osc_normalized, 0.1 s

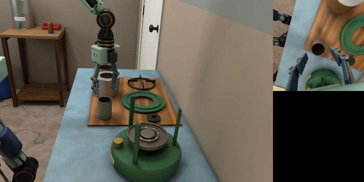R 495 89 143, 0 -1 -100, 79 62 0, 80. Base. Camera 497 -784 568, 13 89 -44, 99 -11 7

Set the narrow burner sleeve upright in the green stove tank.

[-0.001, 0.000, -0.026, 0.000, 0.000, 0.000, -0.17, 0.000, 0.000, 0.000]
